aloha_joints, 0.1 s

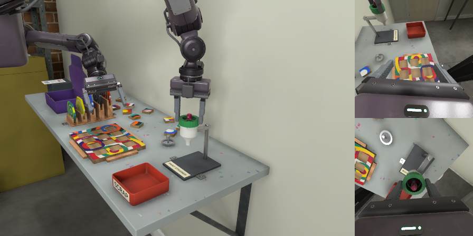R joints -65 146 40 94 -53 18 -74, 522 -244 170, 0 0 -100, 65 -76 0, 60. L joints 31 53 -52 110 -58 8 -155, 384 51 147, -7 -77 -64, -98 16 -8, 110. Torso joints 856. Camera 27 -866 474, 55 76 -36, 82 -58 3
[0.538, 0.922, -0.900, 1.913, -1.017, 0.135, -2.697, 1.00, -1.141, 2.548, 0.696, 1.636, -0.924, 0.306, -1.288, 0.55, 0.856]

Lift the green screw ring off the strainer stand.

[0.538, 0.920, -0.901, 1.910, -1.017, 0.135, -2.699, 1.00, -1.135, 2.554, 0.690, 1.638, -0.926, 0.310, -1.738, 0.49, 0.856]
